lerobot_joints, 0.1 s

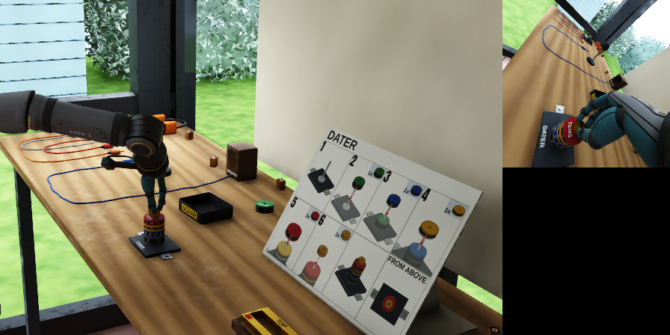R joints 60 29 17 73 29 76 -90, 444 -271 890, 0 -1 -100, 78 63 -1, 8, tips 9 30 103, 22 49 104, 2 52 104. Torso joints 370. Base. Camera -382 -1380 1459, 67 67 -33, 71 -70 4
{"j1.pos": 60.1, "j2.pos": 29.0, "j3.pos": 17.4, "j4.pos": 73.2, "j5.pos": 28.9, "j6.pos": 76.1, "j7.pos": -90.5, "grip.pos": 10, "thumb_x.pos": 9.0, "thumb_y.pos": 29.5, "thumb_z.pos": 102.7, "index_x.pos": 21.7, "index_y.pos": 48.8, "index_z.pos": 104.0, "middle_x.pos": 1.7, "middle_y.pos": 51.7, "middle_z.pos": 104.4, "t1.pos": 370.0, "forward.pos": 0.0, "left.pos": 0.0, "turn_left.pos": 0.0}

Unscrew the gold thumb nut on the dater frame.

{"j1.pos": 59.9, "j2.pos": 31.7, "j3.pos": 18.1, "j4.pos": 69.5, "j5.pos": 27.8, "j6.pos": 80.1, "j7.pos": -94.0, "grip.pos": 1, "thumb_x.pos": 15.0, "thumb_y.pos": 50.0, "thumb_z.pos": 93.2, "index_x.pos": 18.2, "index_y.pos": 40.8, "index_z.pos": 100.5, "middle_x.pos": 4.7, "middle_y.pos": 41.7, "middle_z.pos": 98.9, "t1.pos": 369.8, "forward.pos": 0.1, "left.pos": 0.0, "turn_left.pos": 0.0}
